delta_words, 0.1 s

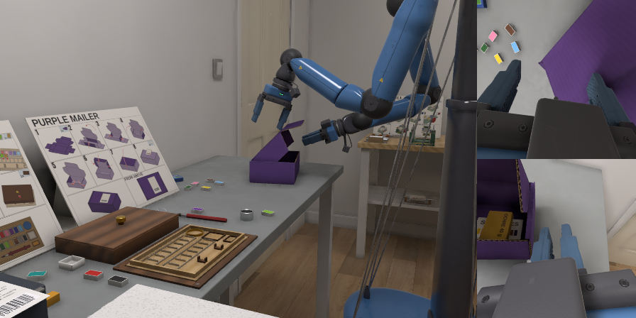R 264 247 1684, -88 38 27, 17 -29 94, 15. L 101 157 1503, -34 94 8, 90 30 32, 90. Base. Camera 361, 0 19 98, 100 0 0

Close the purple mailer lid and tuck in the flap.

R right 7 down 8 away 11 tipaway 4 ccw 3 tipright 7 close 6 L right 13 down 13 near 3 tipnear 1 tipright 2 open 1 B500500500
